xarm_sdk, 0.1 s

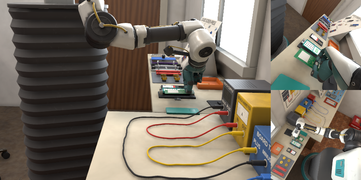R 406 -283 821, 0 0 -100, 28 96 0, 6, tips 18 31 106, 18 62 108, 7 43 65, -10 41 57, -21 41 52. Base. Camera -32 -1178 1144, 25 92 -31, 97 -25 2
arm.set_servo_cartesian([405.9, -283.4, 820.8, 179.9, 0.0, 163.9])
arm.set_gripper_position(57)
arm.move_thumb(18.2, 31.0, 106.5)
arm.move_index(17.8, 61.7, 107.9)
arm.move_middle(6.5, 43.3, 64.9)
arm.move_ring(-9.6, 40.6, 57.5)
arm.move_little(-21.5, 40.8, 52.2)
base.move(0.0, 0.0, 0.0)

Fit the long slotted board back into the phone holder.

arm.set_servo_cartesian([417.5, -242.9, 825.5, 177.8, -0.3, 164.4])
arm.set_gripper_position(0)
arm.move_thumb(18.5, 37.5, 102.9)
arm.move_index(20.0, 53.8, 104.1)
arm.move_middle(6.5, 44.3, 62.9)
arm.move_ring(-10.6, 41.6, 56.5)
arm.move_little(-21.5, 41.8, 51.2)
base.move(0.1, 0.0, 0.0)
